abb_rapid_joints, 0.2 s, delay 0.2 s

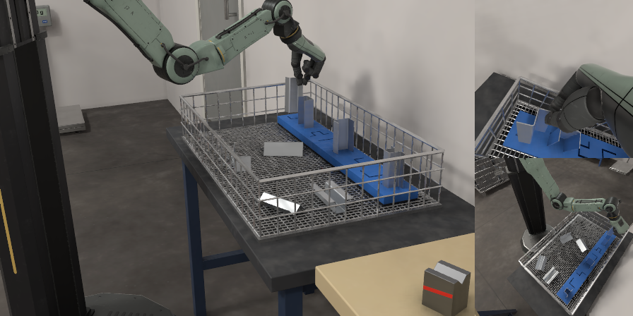R joints -42 32 82 1 -79 25, 573 494 172, -18 20 -96, 92 39 -9, 0, tips 19 48 149, 22 64 151, 8 54 76, -14 51 68. Torso joints 649. Base. Camera 709 -1371 644, -17 92 -36, 98 17 -4
MoveAbsJ [-41.9,31.8,81.7,1.1,-79.0,24.7], vmax, fine, tool0;
g_MoveTo 0.0;
Set_thumb [19.2,48.5,149.0];
Set_index [22.1,63.8,150.7];
Set_middle [8.0,54.0,76.3];
Set_ring [-13.5,51.5,68.1];
Set_torso [649.3];
Set_base [0.0,0.0,0.0];

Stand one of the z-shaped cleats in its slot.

MoveAbsJ [-42.1,31.1,79.3,-0.7,-75.7,29.0], vmax, fine, tool0;
Set_thumb [22.6,67.6,142.1];
Set_index [25.3,45.7,143.7];
Set_middle [8.0,54.0,76.2];
Set_ring [-13.5,51.5,68.0];
Set_base [0.2,0.0,0.0];
